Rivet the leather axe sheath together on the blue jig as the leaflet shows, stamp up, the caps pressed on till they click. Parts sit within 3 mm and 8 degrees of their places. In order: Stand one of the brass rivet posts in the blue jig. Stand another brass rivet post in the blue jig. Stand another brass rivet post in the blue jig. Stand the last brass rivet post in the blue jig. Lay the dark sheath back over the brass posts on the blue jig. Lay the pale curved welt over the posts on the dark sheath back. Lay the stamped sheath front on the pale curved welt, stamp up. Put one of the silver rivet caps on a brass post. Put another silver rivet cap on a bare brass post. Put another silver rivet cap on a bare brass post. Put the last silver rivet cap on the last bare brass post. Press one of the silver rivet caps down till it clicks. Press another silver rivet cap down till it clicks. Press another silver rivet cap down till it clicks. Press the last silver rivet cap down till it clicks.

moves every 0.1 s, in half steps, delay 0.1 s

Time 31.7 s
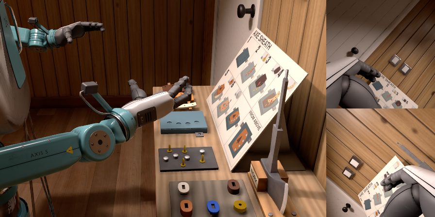C527 R500570425508492599600495492096t515488623i521606624m504606625e417564337 L439571534560494420423524441096t515512623i521394624m504394625e328560538

hold
B501499496
B502498487
B504496474
B507493461
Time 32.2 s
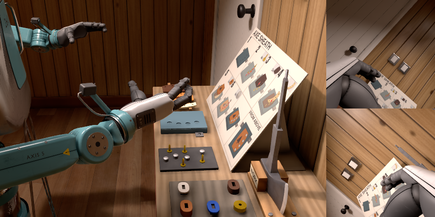C527 R500570421510492599599495489096t515488623i521606624m504606625e415564336 L442571532558494418421524443096t515512623i521394624m504394625e330560538

B509491450
B511490441
B511488433
B512487428
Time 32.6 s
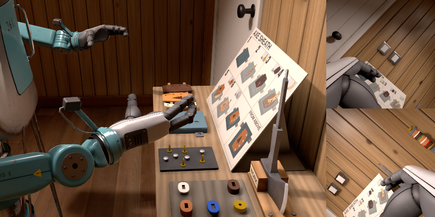C527 R501570400526492596596495473096t515488623i521606624m504606625e405564330 L461571519544494410413524456096t515512623i521394624m504394625e349560543

B513487426
B513487426
B512487427
B511488432
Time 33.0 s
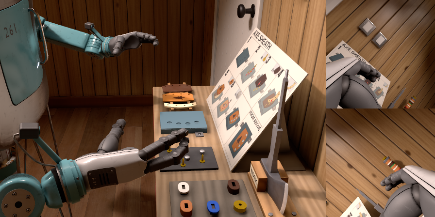C527 R495570367550492586586496450096t515488623i521606624m504606625e382564323 L486571492519494402405524480096t515512623i521394624m504394625e388560543

B510489439
B509491448
B507493458
B505495470
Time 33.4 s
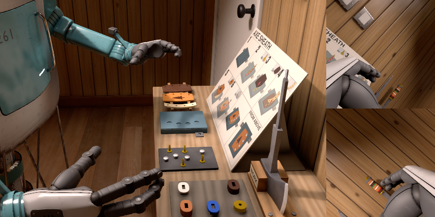C527 R487570348562492578578496438096t515488623i521606624m504606625e370563322 L498571473504494400403524494096t515512623i521394624m504394625e406560539

B503497483
hold
hold
hold
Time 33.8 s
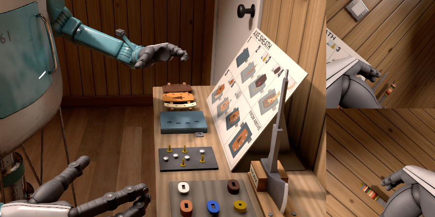C527 R484570343565492575575496434096t515488623i521606624m504606625e365564322 L500571467500494400403524499096t515512623i521394624m504394625e414560537

hold
hold
hold
Li499500500m500513500
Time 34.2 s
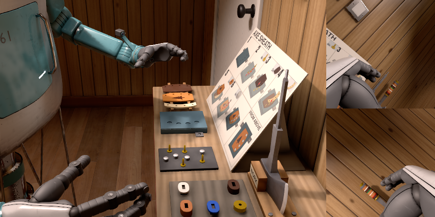C527 R484570343565492575575495434096t515488623i521606624m504606625e365564322 L500571468500494400403524498096t515512623i521394624m504394625e413560537

Li496500500m500539491
Li495500500m501556468
Li495500500m502546454
Lm502523460
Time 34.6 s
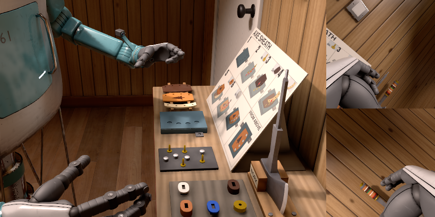C527 R484570343565492575575495434096t515488623i521606624m504606625e365564322 L500571468500494400403524498074t515512623i516395624m505450596e413560537

hold
Li500499500
Lm500500498
hold
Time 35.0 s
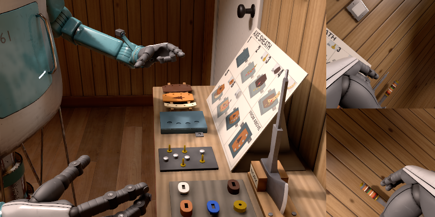C527 R484570343565492575575495434096t515488623i521606624m504606625e365564322 L500571468500494400403524498072t515512623i515394624m506456575e413560537

L500504500501498501500t500496501i500504501
L503516497504494504500t500490501i500509501
L504530493512488508500t500489501i500513501
L505544491519478515500t500487500i500510500
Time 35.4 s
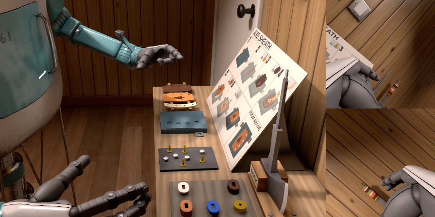C527 R484570343565492575575495434096t515488623i521606624m504606625e365564322 L501574467503497400402522496061t515505624i515403626m506456575e413560536

L507552490528470520500t500488500i500510500
L507554487532464524500t500488500i500511500
L507552487534462526500t500487500i500511500
L507548487534462526500t500488500i500510500
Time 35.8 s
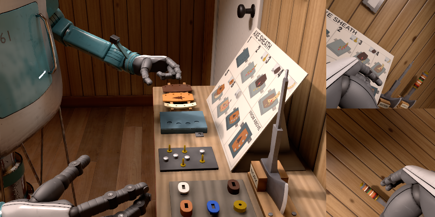C527 R484570343565492575575495434096t515488623i521606624m504606625e365564322 L503585465524519405403510477039t515491624i515417626m506456575e407560535

L507548487534462526500t500490500i500512500
L508548486535460527500t500491500i500513500
L511550485535460527500t500491500i500513500e514540461
L512552484535460527500t500491500i500507500
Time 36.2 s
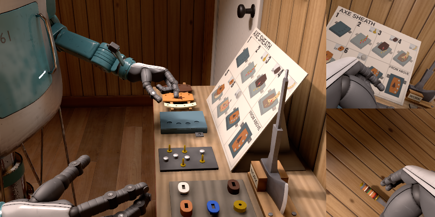C527 R484570343565492575575495434096t515488623i521606624m504606625e365564322 L505597462543547423412501452019t515478624i515431626m506456574e405564531

L516558482534462526500t500498500i500505499
L516564480528468523500t501483495i503520493m500500498
L516562480522476517500t500498500i500502500m500501500
L515548484t500498500m500500501e518526451
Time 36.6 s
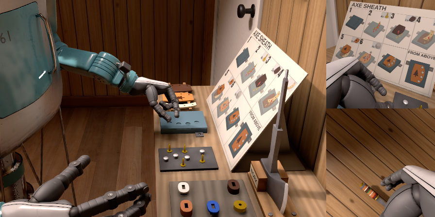C527 R484570343565492575575496434096t515488623i521606624m504606625e365564322 L509612459550570449428500430000t516465622i517448623m506456573e409578510

L509530490t501490497i501507497m500500499e515510481
L504514496t500501501i499496501m500499500
Li499495501
Lm500500501
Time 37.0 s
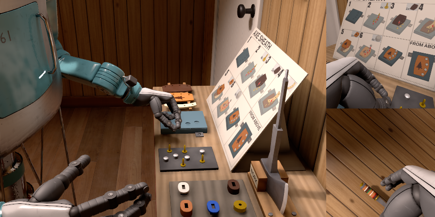C527 R484570343565492575575495434096t515488623i521606624m504606625e365564322 L510616457550572451429501429000t516464623i516444624m506456574e411579508

hold
L501502499
L505506494
L509514487
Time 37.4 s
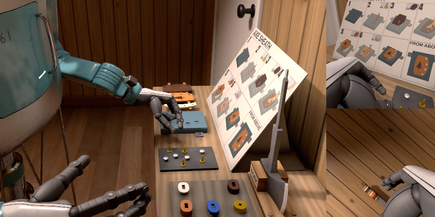C527 R484570343565492575575495434096t515488623i521606624m504606625e365564322 L511616457550572451429501429006t515468624i515439625m506456575e411579508

L515524478500498503500
L519532474
L519536474
L513536480
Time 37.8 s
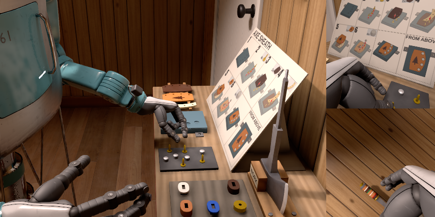C527 R484570343565492575575495434096t515488623i521606624m504606625e365564322 L514621453549572451430500429006t515468624i515439625m506456575e414581502

L508528488
L505518494
L503510497
hold
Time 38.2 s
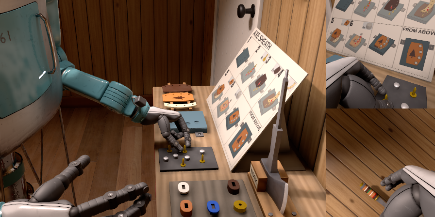C527 R484570343565492575575495434096t515488623i521606624m504606625e365564322 L516627450549572451430500429006t515468624i515439625m506456575e416583498

hold
Lt500497500i500501500
Lt500494500i501504500
Li501504500
Lt500495500i501505500
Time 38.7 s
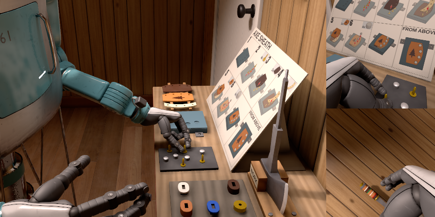C527 R484570343565492575575495434096t515488623i521606624m504606625e365564322 L516627450549572451430500429000t515464625i516442625m506456575e416583498

Lt500495500i500505500
Lt500495500i500505500
Lt500499499i500501499
Lt500498499i501503499m500500498
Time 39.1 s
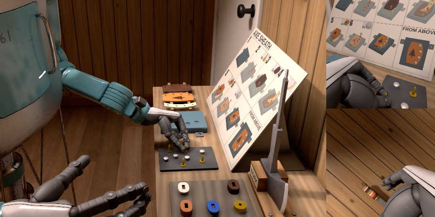C527 R484570343565492575575495434096t515488623i521606624m504606625e365564322 L516627450549572451430500429000t515461625i516444626m506456574e416583498

Lm500500497
Lt500496499i500504499
Lm500500498
hold
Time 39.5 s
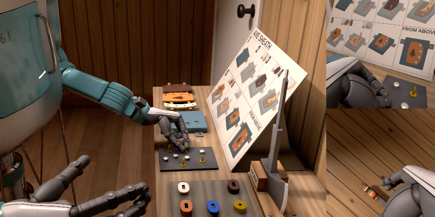C527 R484570343565492575575495434096t515488623i521606624m504606625e365564322 L516627450549572451430500429000t515461625i516445626m506456572e416583498

L500498500
L500488500
L500474503e503498514
L505458518497498503500e510494528
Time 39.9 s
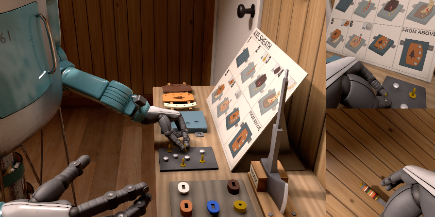C527 R484570343565491575575495434096t515488623i521606624m504606625e365564322 L516624450549572451430500429000t515461625i516445626m506456571e416583499

L513446539493496505500
L521458566489492509500
L526484590485490513500
L531498602482488516500e526476570
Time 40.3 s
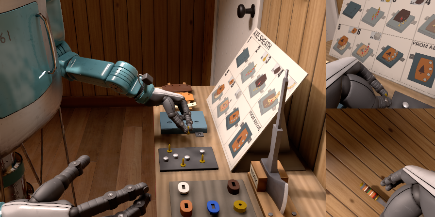C527 R484570343565492575575495434096t515488623i521606624m504606625e365564322 L519616460548572449433492426000t515461625i516445626m506456571e418581506

L533500603482486516500e528470570
L531506596482486513500e524470560
L528512588485488511500e519472550
L517522562490492507500
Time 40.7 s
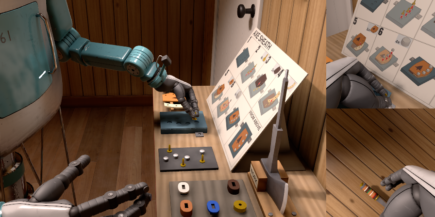C527 R484570343565492575575495434096t515488623i521606624m504606625e365563322 L525617481545570444442475422000t515461625i516445626m506456571e423575520

L508528529495494506500
L502522507
hold
hold
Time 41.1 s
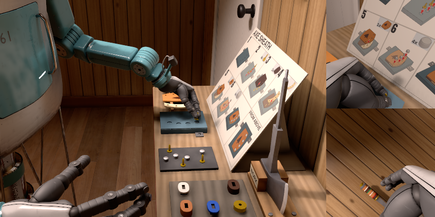C527 R484570343565492575575495434096t515488623i521606624m504606625e365564322 L527622487544569443446470422000t515461625i516445626m506456571e425573523

hold
L499506499
L499512499
L500512500
L501508501
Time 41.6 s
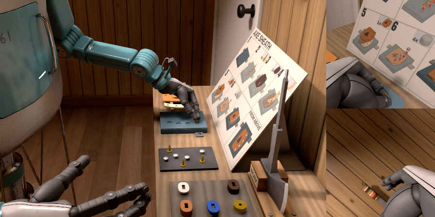C527 R484570343565492575575495434096t515488623i521606624m504606625e365564322 L527623487545569443446470421000t515461625i516445626m506456571e425574522

L501506501
L503504503501500499500
L503502503504500496500
L501500501510500493500
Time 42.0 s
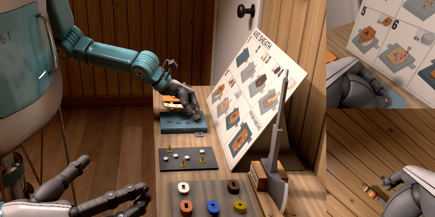C527 R484570343565492575575495434096t515488623i521606624m504606625e365564322 L528624487545569444445472421000t515461625i516445626m506456571e425574522

L497502497516500488500
L496502496523500483500
L495502493523500483500
L495500493521500486500
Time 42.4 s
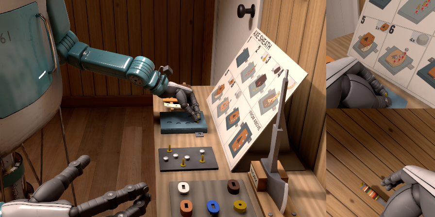C527 R484570343565492575575495434096t515488623i521606624m504606625e365564322 L527624487552571453443487419000t515461625i516445626m506456571e421577517

L496502496512500492500
hold
L500500500
hold
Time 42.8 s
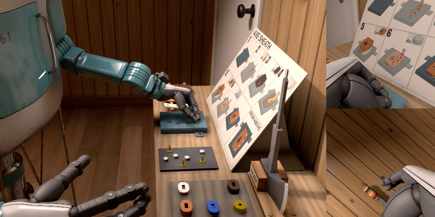C527 R484570343565492575575495434096t515488623i521606624m504606625e365564322 L527625487555572458443496418000t515461625i516445626m506456571e418579512

Lt500497499i500502499m500500499
Lt500499500i500501500m500500499
Lt500501500i500499500m500500501
Lt500502500i500499500m500500501
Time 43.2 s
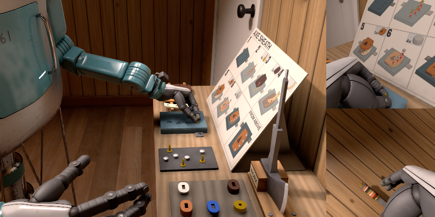C527 R484570343565492575575495434096t515488623i521606624m504606625e365564322 L527624487555572458443496418000t515462625i516444626m506456570e419579512

Lt500502500i500498500
Lt500503500i499497500
Lt500506500i499494500
Lt500505500i499496500m500500501
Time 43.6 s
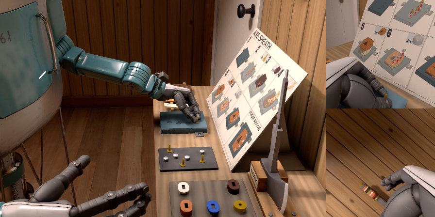C527 R484570343565492575575495434096t515488623i521606624m504606625e365564322 L527624487555572458443496418002t515465625i516441626m506456571e419579512

Lm500500502
Lt500501500i500499500
L500498500
L500488500m500500501
L497476497e501494514
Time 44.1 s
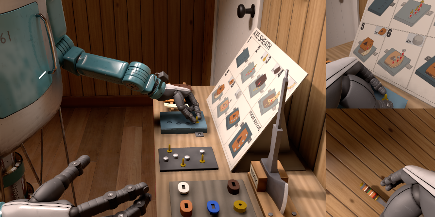C527 R484570343565492575575495434096t515488623i521606624m504606625e365564322 L527624487555572458443496418006t515468625i515439626m506456573e419579512

L484466485500506500500
L468462467501512499500
L451476450501522499500
L441492437501532499500
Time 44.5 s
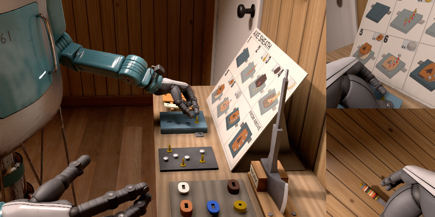C527 R484570343565492575575495434096t515488623i521606624m504606625e365564322 L523618483554572456439497421006t515469625i515438626m506456574e416577515

L435502432503536497500e469476528
L434506433501538496500e474476528
L439512439500534497500
L448514447500526500500
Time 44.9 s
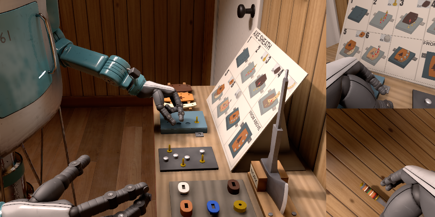C527 R484570343565492575575495434096t515488623i521606624m504606625e365563322 L510617469543572445422499438006t515469625i515438626m506456574e409573520

L463514460500516500500
L475512474500510500500
L490508488
L498504496500502500500
